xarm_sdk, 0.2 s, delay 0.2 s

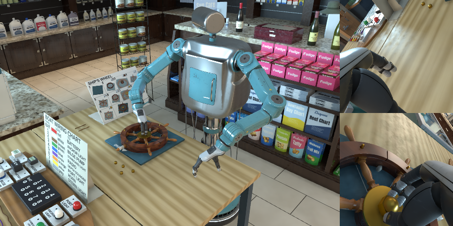R 454 -161 67, 1 0 -100, 50 87 1, 21, tips 12 28 124, 23 65 126, 4 63 124. L 540 381 120, 0 0 -100, -86 52 0, 96, tips 15 11 123, 21 -104 125, 4 -104 125. Base. Camera 1408 1042 991, -62 -63 -47, -71 71 -3
right.set_servo_cartesian([453.8, -161.0, 66.7, 179.6, 0.2, 150.0])
right.set_gripper_position(188)
right.move_thumb(11.7, 27.8, 123.5)
right.move_index(23.4, 65.4, 125.8)
right.move_middle(4.2, 62.6, 124.4)
left.set_servo_cartesian([539.6, 380.9, 119.7, -179.9, 0.0, -121.1])
left.set_gripper_position(850)
left.move_thumb(14.6, 10.7, 123.5)
left.move_index(20.9, -103.8, 124.7)
left.move_middle(4.2, -104.5, 125.5)
base.move(0.0, 0.0, 0.0)

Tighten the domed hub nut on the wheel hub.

right.set_servo_cartesian([452.4, -160.8, 69.3, 179.7, 0.2, 149.4])
right.set_gripper_position(233)
right.move_thumb(11.5, 24.5, 123.8)
right.move_index(23.2, 68.3, 126.2)
right.move_middle(4.4, 65.1, 124.9)
left.set_servo_cartesian([539.3, 381.0, 119.8, -179.9, 0.0, -121.1])
left.move_thumb(14.7, 10.8, 123.5)
left.move_index(20.8, -104.5, 124.9)
left.move_middle(4.3, -104.6, 125.5)
